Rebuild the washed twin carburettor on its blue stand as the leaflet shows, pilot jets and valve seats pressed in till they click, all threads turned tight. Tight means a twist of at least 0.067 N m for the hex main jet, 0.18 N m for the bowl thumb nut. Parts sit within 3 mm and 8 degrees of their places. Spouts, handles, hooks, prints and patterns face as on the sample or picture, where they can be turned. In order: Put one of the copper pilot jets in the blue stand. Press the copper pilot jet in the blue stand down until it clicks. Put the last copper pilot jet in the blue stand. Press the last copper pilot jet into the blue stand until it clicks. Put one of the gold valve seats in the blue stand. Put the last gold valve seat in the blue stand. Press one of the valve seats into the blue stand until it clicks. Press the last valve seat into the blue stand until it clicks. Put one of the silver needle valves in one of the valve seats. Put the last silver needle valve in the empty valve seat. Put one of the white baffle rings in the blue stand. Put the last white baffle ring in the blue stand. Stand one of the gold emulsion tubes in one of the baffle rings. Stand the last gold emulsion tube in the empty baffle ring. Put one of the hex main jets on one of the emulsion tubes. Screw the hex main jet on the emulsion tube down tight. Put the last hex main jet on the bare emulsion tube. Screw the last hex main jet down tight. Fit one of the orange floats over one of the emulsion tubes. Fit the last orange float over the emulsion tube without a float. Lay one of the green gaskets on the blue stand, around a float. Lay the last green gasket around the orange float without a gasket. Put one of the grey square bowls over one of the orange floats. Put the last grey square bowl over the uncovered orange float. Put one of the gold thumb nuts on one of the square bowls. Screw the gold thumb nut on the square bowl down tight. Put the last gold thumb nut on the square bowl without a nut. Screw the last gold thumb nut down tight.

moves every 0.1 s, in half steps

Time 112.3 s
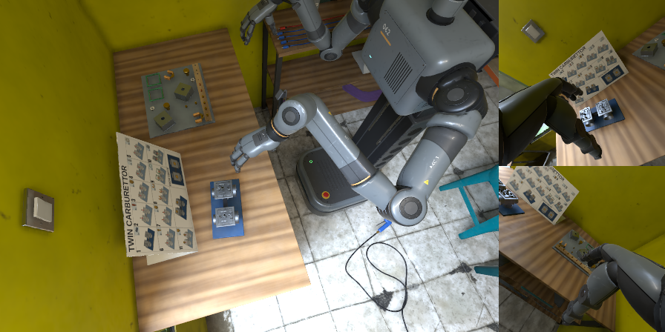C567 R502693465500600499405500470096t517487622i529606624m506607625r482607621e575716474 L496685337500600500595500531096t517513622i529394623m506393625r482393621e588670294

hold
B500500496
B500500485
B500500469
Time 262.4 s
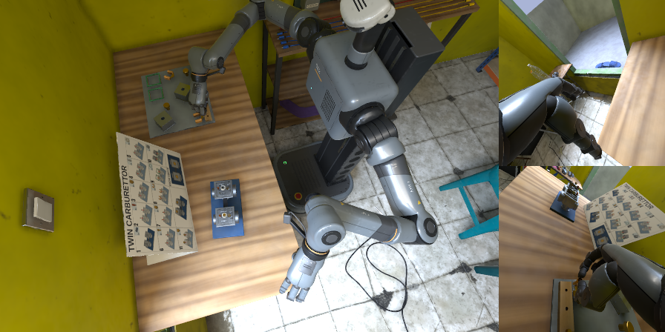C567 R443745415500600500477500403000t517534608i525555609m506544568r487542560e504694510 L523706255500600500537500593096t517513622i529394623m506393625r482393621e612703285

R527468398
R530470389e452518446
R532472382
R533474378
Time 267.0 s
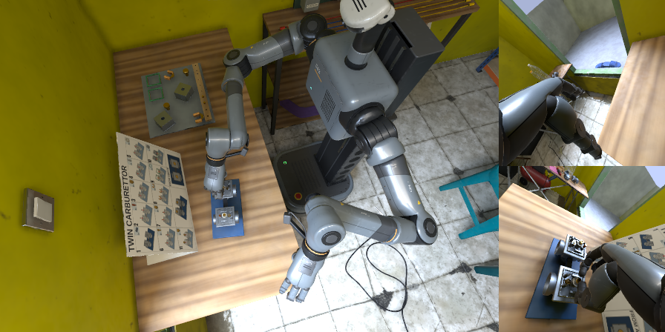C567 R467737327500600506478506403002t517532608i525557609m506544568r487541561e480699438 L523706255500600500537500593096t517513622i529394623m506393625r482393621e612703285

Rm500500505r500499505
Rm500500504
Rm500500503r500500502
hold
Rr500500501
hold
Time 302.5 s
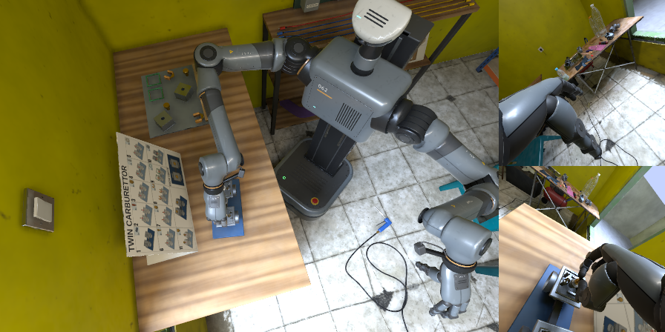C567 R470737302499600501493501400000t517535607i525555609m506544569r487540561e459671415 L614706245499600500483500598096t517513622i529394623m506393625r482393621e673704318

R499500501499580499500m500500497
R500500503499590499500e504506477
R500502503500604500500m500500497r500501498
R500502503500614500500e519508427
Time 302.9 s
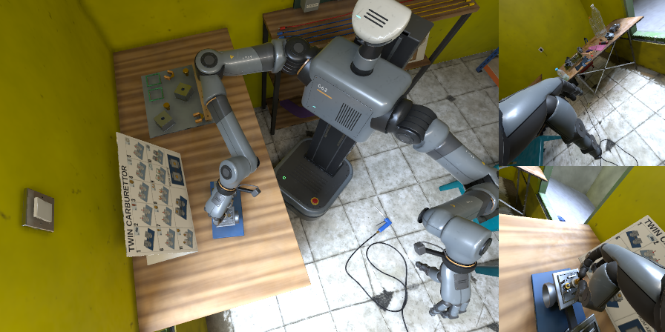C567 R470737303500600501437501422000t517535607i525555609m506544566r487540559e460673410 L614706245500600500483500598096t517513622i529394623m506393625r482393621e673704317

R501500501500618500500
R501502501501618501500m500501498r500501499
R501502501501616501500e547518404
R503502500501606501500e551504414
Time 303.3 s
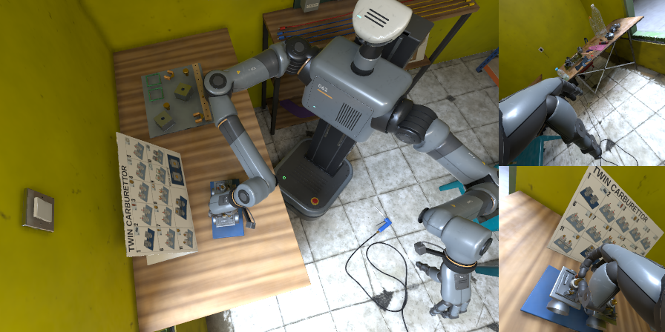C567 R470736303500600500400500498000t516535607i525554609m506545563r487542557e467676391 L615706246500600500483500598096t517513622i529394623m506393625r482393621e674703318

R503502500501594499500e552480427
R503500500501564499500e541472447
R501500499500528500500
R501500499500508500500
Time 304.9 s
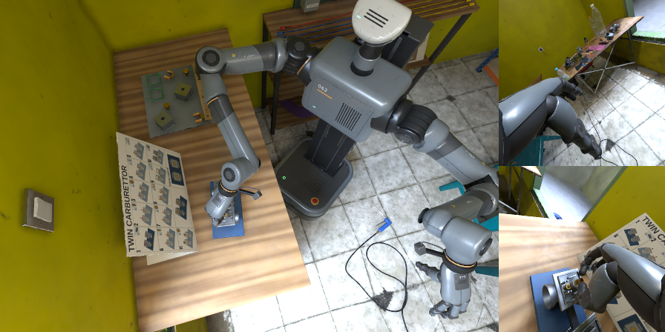C567 R470737302499600502442501418003t516532607i525560609m506544569r487541561e461667407 L614706245499600500483500598096t517513622i529394623m506393625r482393621e673704318

R499498496499398499500m500500506r500499505e491480549
R497494497496418498500m500500504r500500504
R499494496497430497500m500500503e503482509
R499496496499434499500
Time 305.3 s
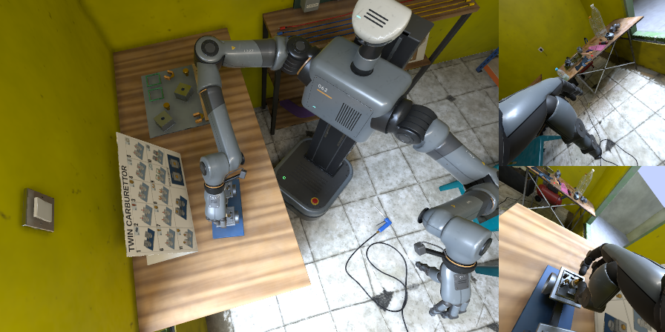C567 R470736302500600501500501400003t517533607i525560609m506544574r487540566e460663413 L614706245499600500483500598096t517513622i529394623m506393625r482393621e673704318

R500500497500432500500r500500501
R501502499501430501500e493552487
R504504499501430501500e492582480
R503504500501418501500e502590465
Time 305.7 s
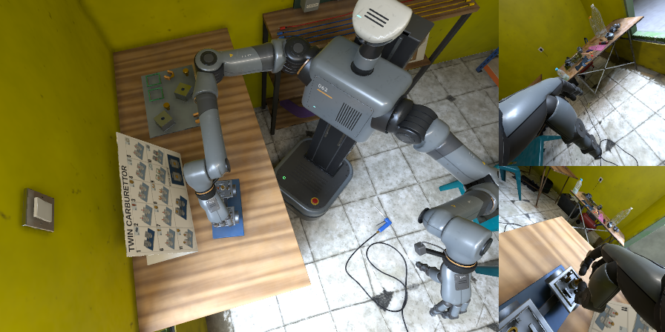C567 R471737301499600501551501414003t517533607i525560609m506544574r487540567e460673410 L614706245500600500483500598096t517513622i529394623m506393625r482393621e674703318

R501502501500404500500
R504502502501402499500
R506498497500410500500
R504498499501438501500
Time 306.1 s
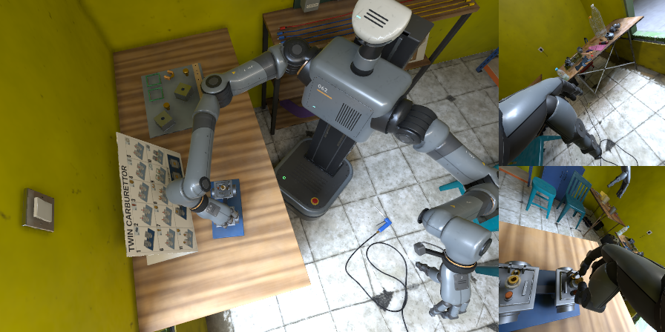C567 R472737301501600499594499466003t517533607i525560609m506544574r487540567e465684395 L614706245500600500483500598096t517513622i529394623m506393625r482393621e673703318

R503498500501472501500
hold
hold
R499500501
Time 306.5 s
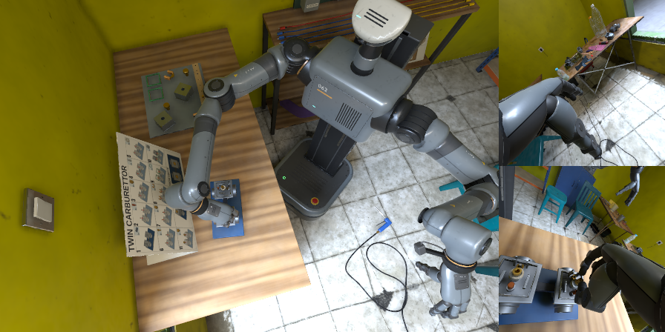C567 R472737301501600500596499472003t517533607i525560609m506544574r487540567e467684391 L614706246500600500483500598096t517513622i529394623m506393625r482393621e674703318

hold
Rt501503500i500496500
Rt501505500i500495500
Ri499495500
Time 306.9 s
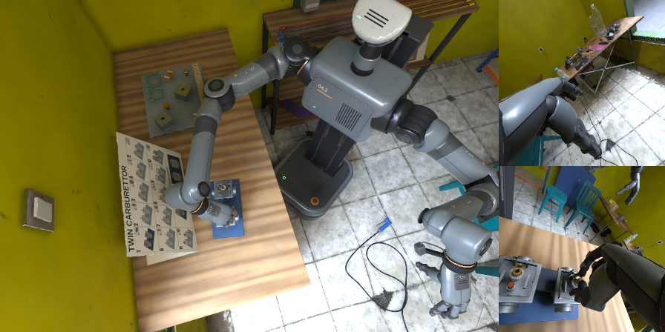C567 R471737301500600500596500472000t517535608i525556609m506544574r487540567e467684391 L614706245500600500483500598096t517513622i529394623m506393625r482393621e674703318

R500500500500502500500t500499500i499495500
Rt500499499i500499499
R500500500500504500500t501508495i499492494m500500499r500500498
R499500501500514500500t503517491i499487490m500500497r500500497
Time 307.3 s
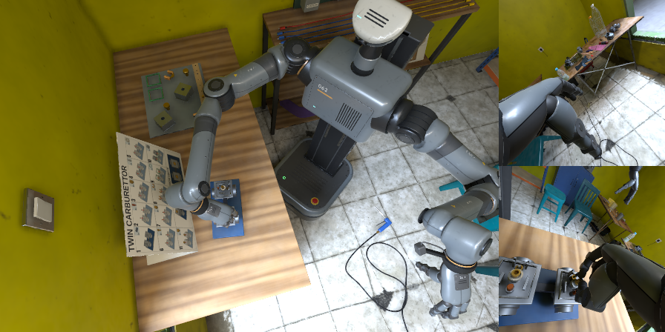C567 R472737301500600500595500469000t517535607i525554609m506544574r487540566e467684391 L614706245499600500483500598096t517513622i529394623m506393625r482393621e674703318

R497500500500546500500t502513494i499489493e474490549
R494500500500576500500m500500497r500500497
R496500501500590500500t502514494m500500497r500500497
R496500501499594501500t503515492i499486491m500500497r500500497e475458573
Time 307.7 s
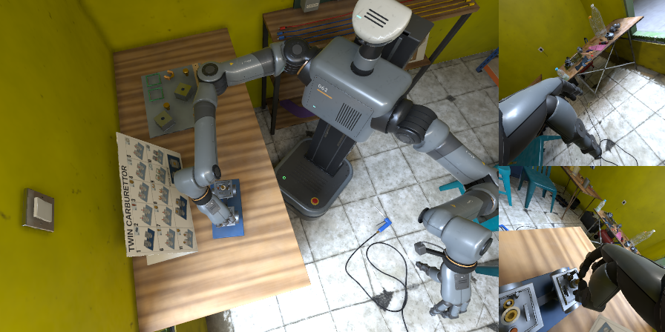C567 R471737301499600501563501422000t517535608i525555609m506544570r487540562e461681405 L614706245499600500483500598096t517513622i529394623m506393625r482393621e673704318

R496500501499590501500t503517491i499485489m500500497r500500497
R496500501499580499500t504519489i499483487m500500497r500500497
R496500501499576499500t504521488i498481486m500500497e498464527
R499500501499574499500m500500497r500501498
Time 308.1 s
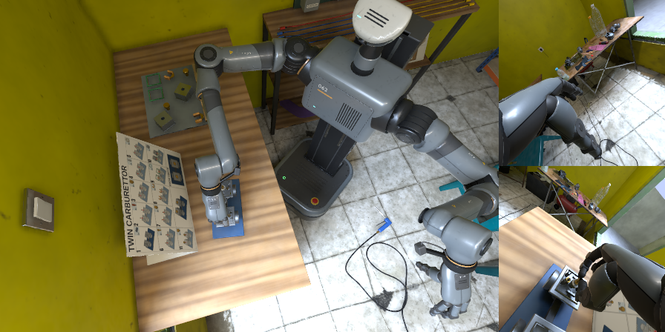C567 R470737302499600501507501400000t517535608i525555610m506544566r487540559e459672414 L614706245499600500483500598096t517513622i529394623m506393625r482393621e674703318

R499500501499578499500m500500497e501488501
R499500501499580499500m500501498
R499502501500590500500r500501499
R500502503500604500500e510512449
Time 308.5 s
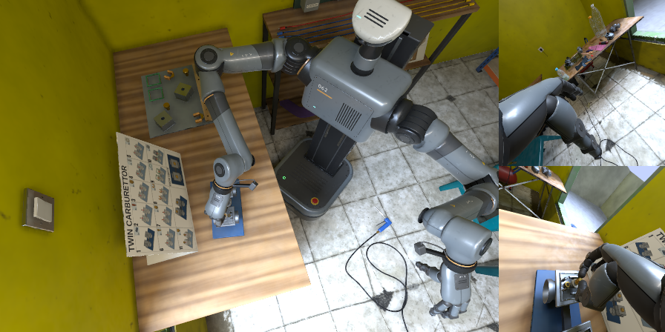C567 R470737303500600501445501416000t516536608i525555610m506545563r487542557e459671412 L614706245500600500483500598096t517513622i529394623m506393625r482393621e673704318

R500502503500614500500
R500502503500616500500e528506416
R501502501500618500500
R501502501500618500500
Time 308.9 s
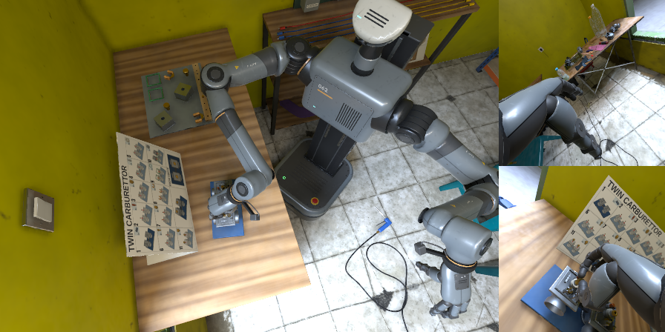C567 R470736303500600500403500477000t516536608i525555610m506545563r487542557e465673396 L615706246499600500483500598096t517513622i529394623m506393625r482393621e673704318

R501502501500608500500e548516417
R503502500501592499500e549494429
R503502500501564499500e540482449
R501502501501528499500
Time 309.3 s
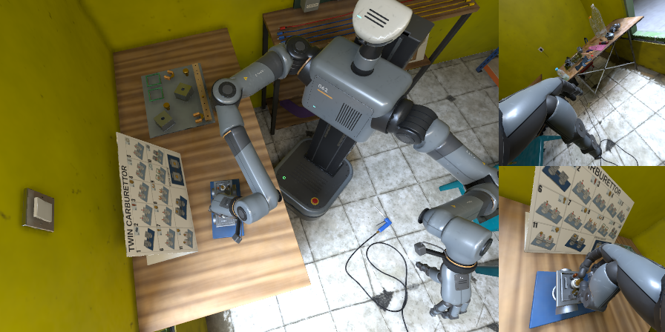C567 R471737303499600500410499544000t514536608i525554610m506545563r487542557e474673381 L614706245500600500483500598096t517513622i529394623m506393625r482393621e674703318

hold
hold
Rt506515492i499486490
Rt502505498i500496497e501494499
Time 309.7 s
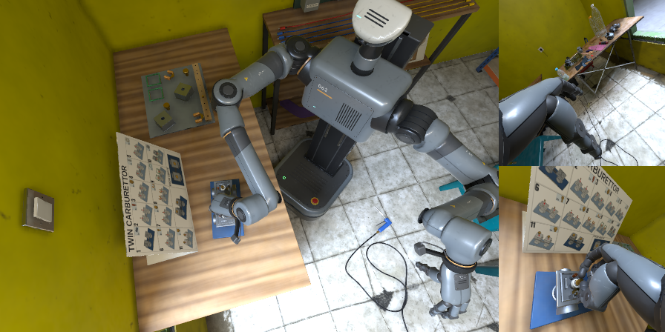C567 R471737303500600501411499545000t514536608i525554610m506545563r487542557e475673380 L614706245500600500483500598096t517513622i529394623m506393625r482393621e674703318

R501500501t500499500i500501500
Rt500498500e503490497
Rt500497500i500502500
Rt500497500i500503500
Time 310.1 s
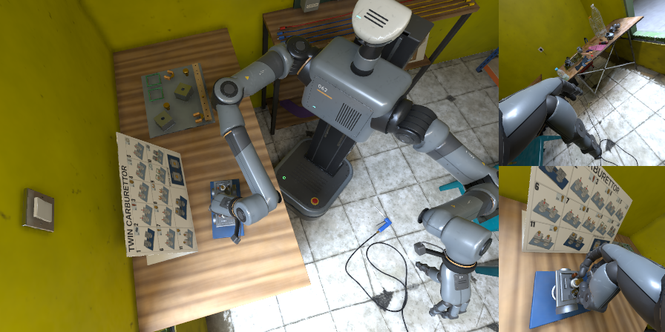C567 R471737304500600501411500545000t514534608i525556610m506545563r487542557e475671380 L614706245500600500483500598096t517513622i529394623m506393625r482393621e673704318

R500500500t500497500i501504500
Rt501499500i501504500m500499502r500499502
Rt502500500m500500506r500499505
Rt502501500i500501500m500500506r500498506
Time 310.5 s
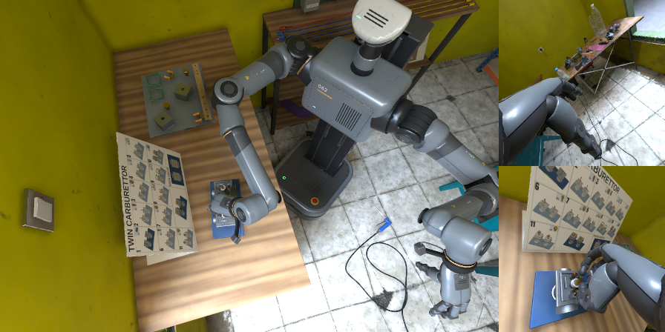C567 R471737304500600501411500545004t515532608i525560610m506544567r487541560e475671380 L614706245500600500483500598096t517513622i529394623m506393625r482393621e673704318

Rt502501500i500500499m500500506r500499506
R500500500500498500500m500500505r500499505
R500500500500486500500t501500500m500499504r500500503e497484506
R497500500500454500500t501500500m500500503r500500502
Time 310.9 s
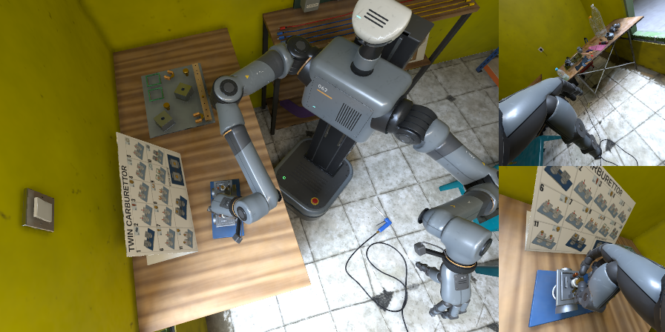C567 R471737303500600501407500537002t517533608i525560609m506544574r487540566e475670381 L614706245500600500483500598096t517513622i529394623m506393625r482393621e673703318

R497498500500422500500m500500502
R496500501500400500500
R494500500500390500500
R497500497500388500500
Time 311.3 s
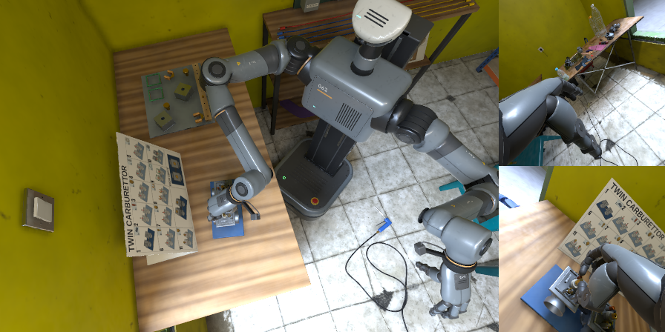C567 R470737303500600501407500463003t517533608i525560609m506544575r487540567e466667395 L614706245499600500483500598096t517513622i529394623m506393625r482393621e674703318

R497500497500386500500e465496591
R499500499499384499500
R499500499499390499500e484492565
R499496496499406499500
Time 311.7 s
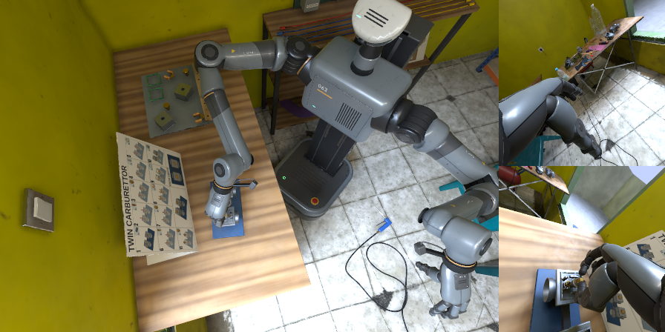C567 R470737303499600502465501406003t517533608i525560609m506544575r487540567e460666411 L614706245499600500483500598096t517513622i529394623m506393625r482393621e673703318

R497494494497422497500
R497496494497432497500
R499498496499434501500
R501500499500434503500
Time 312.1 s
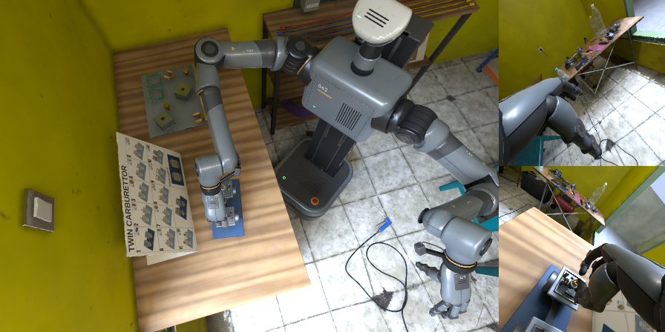C567 R470736302499600500517500401003t517533608i525560609m506544575r487540567e460664413 L614706245499600500483500598096t517513622i529394623m506393625r482393621e673703318

R503504500501444501500
R503502500501470499500
hold
hold
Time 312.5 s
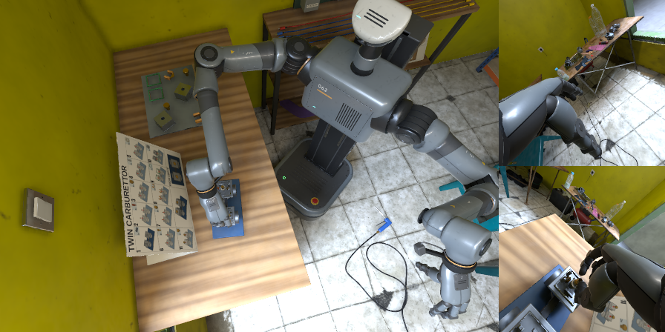C567 R471737301500600501536501407003t517533608i525560609m506544575r487540567e460668411 L614706245500600500483500598096t517513622i529394623m506393625r482393621e674703318

hold
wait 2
Rt500505500i500495500
R501502501
R501502501500502500500t500501500i500495500
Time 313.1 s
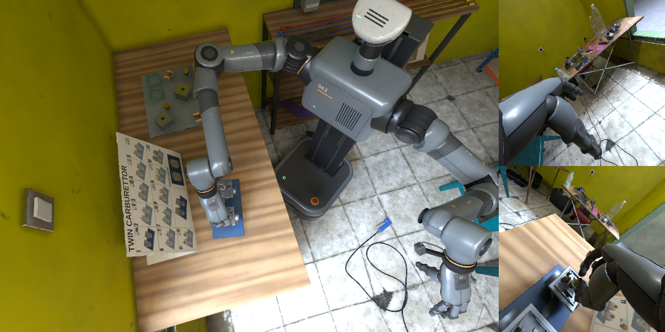C567 R471737302500600501536501407000t517534608i525558609m506544575r487540567e460668411 L614706245500600500483500598096t517513622i529394623m506393625r482393621e673703318

Rt500498499i499495500
R501500499500502500500t500499499i500499500
Rt501504498i500497498m500500499r500500499
R499500501500502500500m500500497r500500498
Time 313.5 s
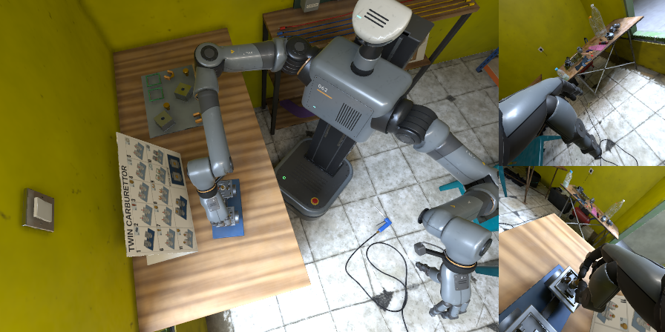C567 R471737302500600501535501406000t517534607i525554609m506544575r487540567e460667411 L614706245500600500483500598096t517513622i529394623m506393625r482393621e674703318

R499500501500504500500t501506498r500500497
R500500500500514500500t501506498i500496498m500500497
R500500500500524500500t501506498m500500497r500500497
R500500500500528500500i500495497m500500497
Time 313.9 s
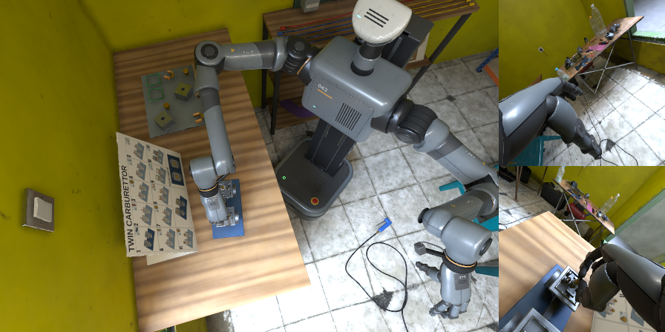C567 R471737302500600501525501403000t517535607i525555609m506544571r487540563e460666412 L614706245500600500483500598096t517513622i529394623m506393625r482393621e674703318

R500500500499528501500t502507497i500494496m500500497r500501498
R500500500499528501500t502508497i499493496m500500497r500501498
R500500500500526500500t502509497r500501498
R500500500500516500500t502509496i499492495m500500498r500501498
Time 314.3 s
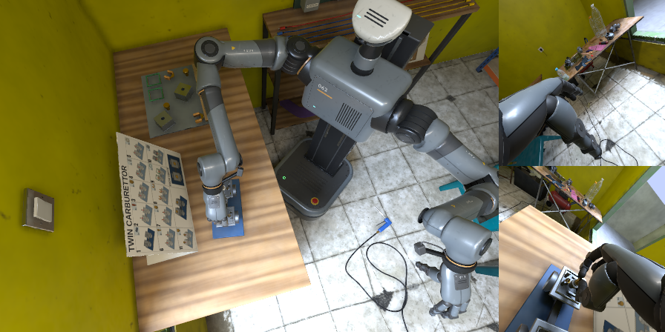C567 R470737302499600501504501400000t516535608i525555609m506544567r487541560e460664413 L614706245500600500483500598096t517513622i529394623m506393625r482393621e673703318

Rt502510496r500501498
Rt502510495i499491494
Rt502511495i499490494m500500498r500501498
hold
Rt503512494i499489492
Rt502511495i499490493m500501499r500500499
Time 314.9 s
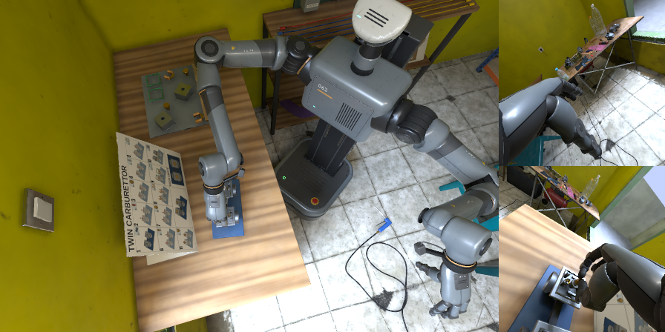C567 R470737302499600501502501400000t516535608i525555609m506544565r486543557e460664413 L614706245500600500483500598096t517513622i529394623m506393625r482393621e673703318

hold
Rt503513494i499489492
Rt502510495i499490493
Rt503512494i499489492
Rm500500499
hold
Rt503511495i499490493
Rt503512494i499488492
Rt503515493i499487491
Rt504517491i499485489
Rt504519490i499483487
Ri499482486
Rt505520489m500500501
Rt505520488
Rt505521488i499481485
R500502500500502500500
R500502500500516500500
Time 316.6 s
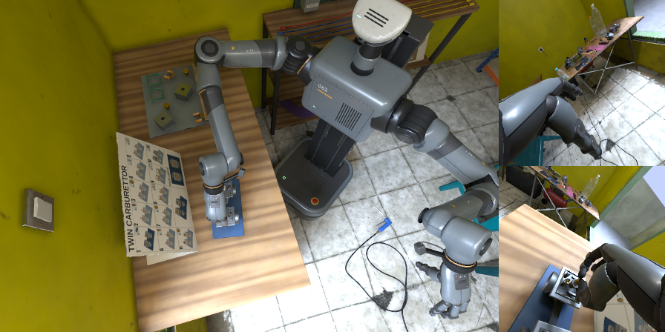C567 R470737302499600501499501400000t516535608i525555609m506545564r486543557e460664413 L614706245500600500483500598096t517513622i529394623m506393625r482393621e674703318

R500502500500532500500
R500502500499538499500
R499502501499538499500
R499502501500538500500
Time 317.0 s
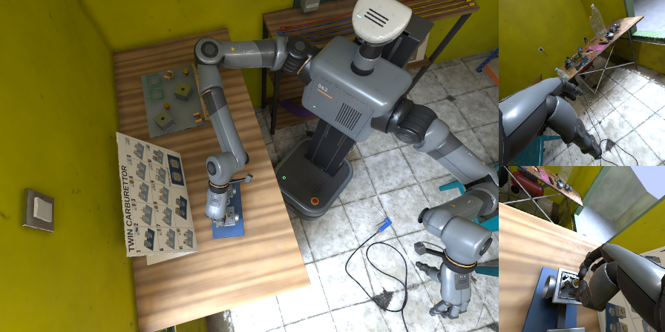C567 R470737302500600500472500404000t516536608i525555609m506545564r486543557e460665413 L614706245500600500483500598096t517513622i529394623m506393625r482393621e674703318

R500502500500536500500
R499502499500522500500
hold
hold
hold
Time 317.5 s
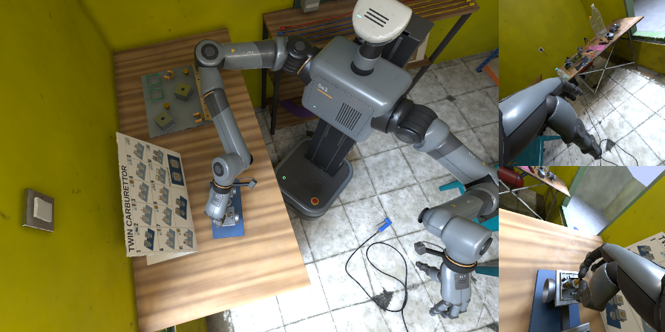C567 R470737302499600500459500409000t516535608i525555609m506545564r486543557e460666412 L614706246499600500483500598096t517513622i529394623m506393625r482393621e674703318

R499502499500516500500e503494492
R499502501500532500500
R500502500500538500500
R500502500501538499500
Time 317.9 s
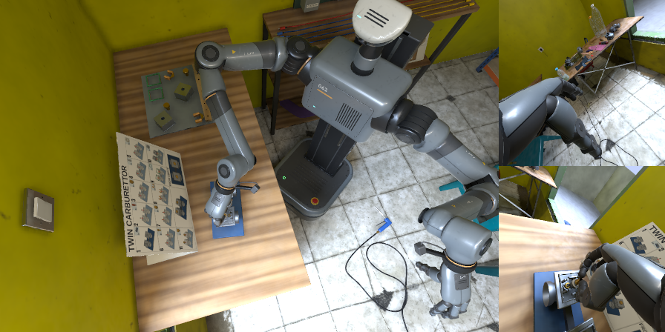C567 R470737303499600500442500418000t516536608i525555609m506545564r486543557e461665410 L614706245499600500483500598096t517513622i529394623m506393625r482393621e674703318

R500502500500538500500
R500502500500536500500
R500500500500522500500
hold
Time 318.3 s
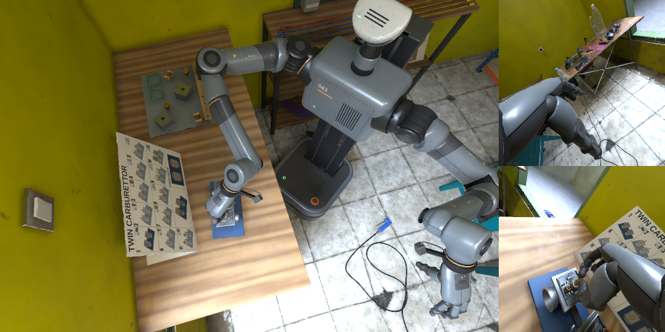C567 R470737303500600500425500434000t515536608i525555609m506545564r486543557e462666405 L614706245499600500483500598096t517513622i529394623m506393625r482393621e673703318

hold
R499500499500500500500t507519490i499482486m500500499
Rt506515493i499485489r500501499
Rt505511495i499489492
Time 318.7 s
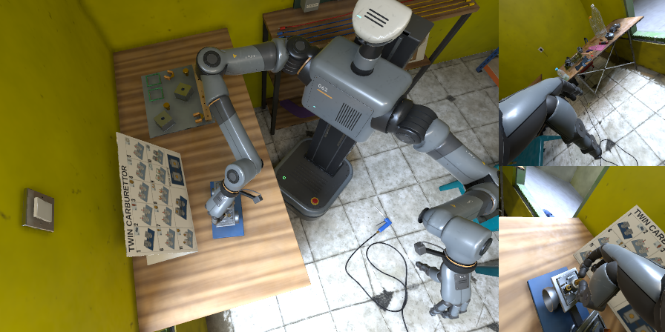C567 R470736303500600500424500435000t516535608i525555609m506545563r486543556e462666405 L614706245499600500483500598096t517513622i529394623m506393625r482393621e673703318

Rt505513494i499487490
Rt505515492i499485488
Rt505518490i499483486r500499500
Rt506520489i499481485
Rt506521488i499480484
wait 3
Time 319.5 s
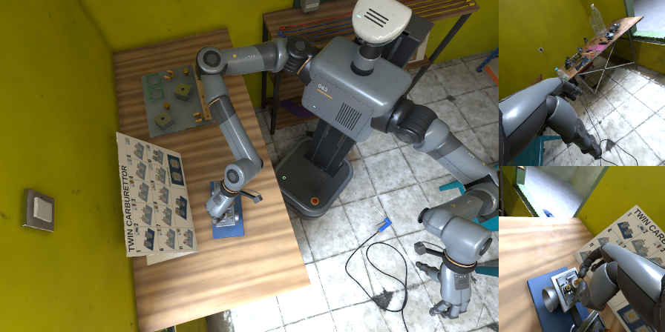C567 R470736303500600500424500435000t516535608i525554610m506545563r486543556e462666405 L614706245500600500483500598096t517513622i529394623m506393625r482393621e673703318

R500502500500516500500e506494486
R500502500500532500500
R500502500500538500500t505520489i499482485
R500502500500540500500i498481484
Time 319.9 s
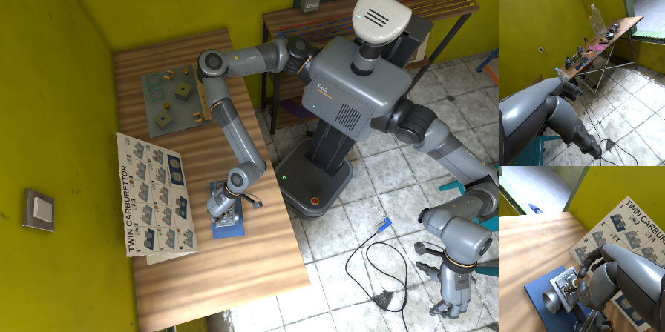C567 R470737303500600500413500450000t516535608i525555609m506545563r486543556e463666401 L614706245499600500483500598096t517513622i529394623m506393625r482393621e673704318

R500502500500538500500t506521488i499480483
R501502499500536500500
R501502499500522500500
hold
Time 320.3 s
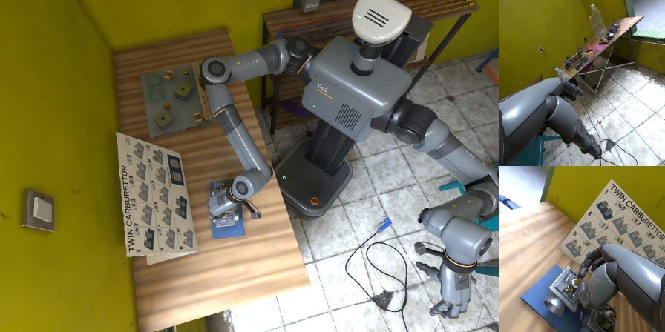C567 R470736303500600500404500472000t516535608i525555609m506545563r486543556e466667396 L614706245500600500483500598096t517513622i529394623m506393625r482393621e673703318

hold
R501502499500516500500
R501502499500532500500e514500474
R501502499501538499500
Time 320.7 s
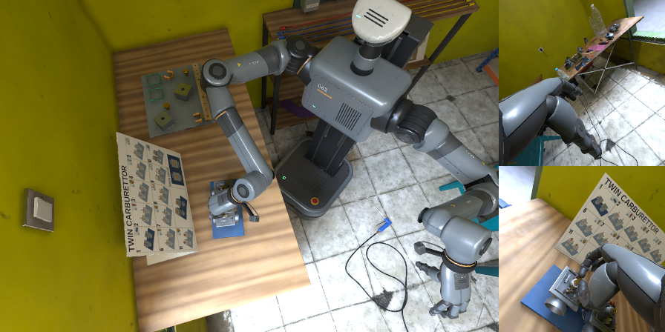C567 R470737303500600500402500481000t516535608i525555609m506545563r486543556e467667393 L614706246500600500483500598096t517513622i529394623m506393625r482393621e673703318

R501502499500538500500
R501502501500538500500
R501502501500536500500
R501502501500524500500
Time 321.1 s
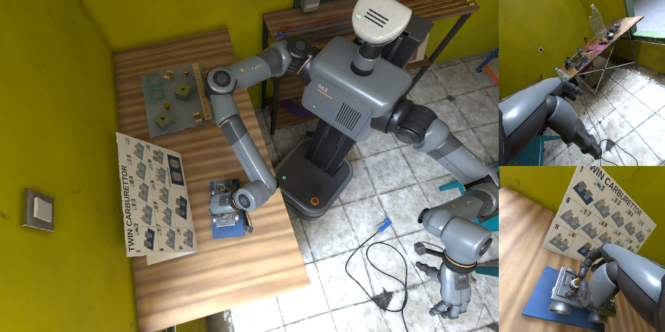C567 R471736303500600500401500512000t515536608i525555609m506545563r486543556e470669387 L614706245500600500483500598096t517513622i529394623m506393625r482393621e674703318

Rt507519490i499482485
Rt508521488i499480483
hold
R500502500501502501500
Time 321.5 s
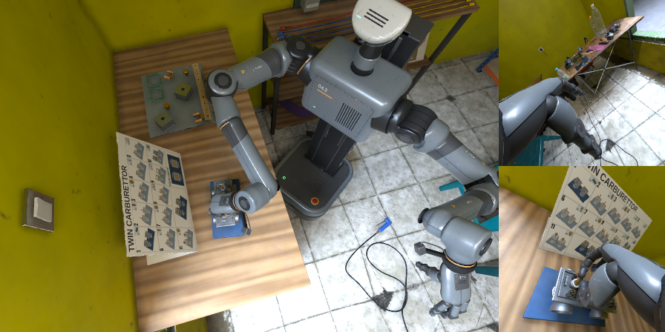C567 R471736303500600500401500516000t515536608i525555609m506545563r486543556e471669386 L614706245500600500483500598096t517513622i529394623m506393625r482393621e674703318

R501502501500514500500
R501502501500526500500e513500482
R503502500501530499500
R503502500500530500500
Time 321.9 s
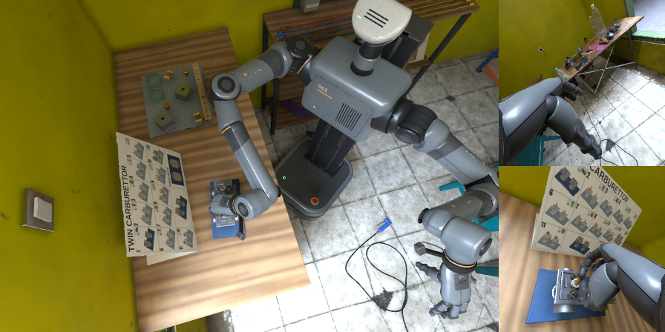C567 R471736303500600501406500534000t514536608i525555609m506545563r486543556e473670383 L614706245500600500483500598096t517513622i529394623m506393625r482393621e674703318

R501502501500520500500t509518490i499481485
Rt509520488i498480482
Ri499480483
hold
Rt507516492i499484488
Rt503506498i500494497
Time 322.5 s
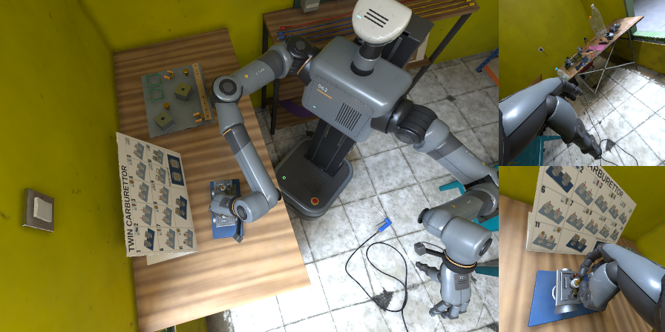C567 R471736303500600501408500539000t514536608i525554609m506545563r486543556e474670381 L614706245500600500483500598096t517513622i529394623m506393625r482393621e673703318

R501502501500498500500t500499500i500501500
R501502501500496500500t500498500
R501502501500488500500t500497500i500502500
R497500500500458500500t500497500i500503500
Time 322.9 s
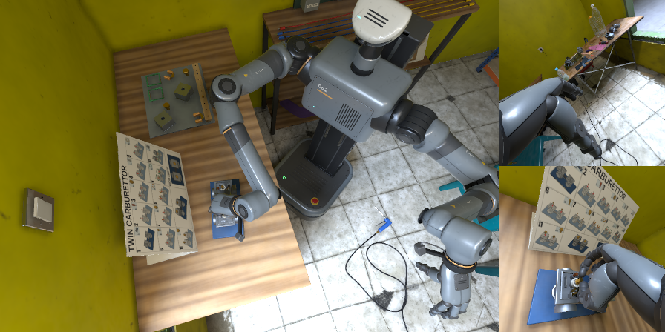C567 R471737303500600501405500531000t514534608i525556609m506545563r486543556e474670382 L614706245499600500483500598096t517513622i529394623m506393625r482393621e673703318

R496500498500426500500t500497500i500504500
R494500500500404500500t500499500i500504500m500500501r500500501e458478572
R496500498500390500500t502500500i500502500m500499505r500499505
R499498499500384500500m500498507r500497506e460484592
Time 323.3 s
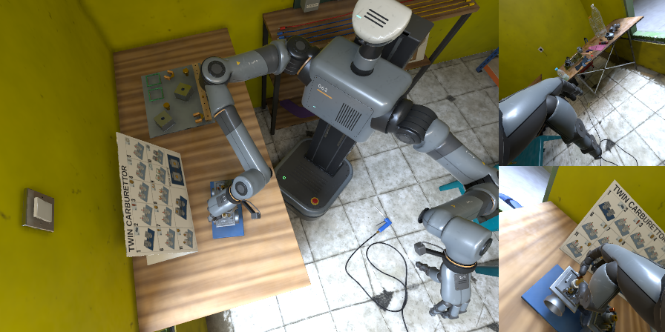C567 R470737303500600502409500459003t515533608i525560609m506544566r487542559e466667396 L614706245499600500483500598096t517513622i529394623m506393625r482393621e674703318

R499498499500384500500t503500500m500498507r500498507
R499498496499386499500m500500506r500499505e476494577
R499498496499392499500m500501505r500500504
R500498497497406500500e496480534
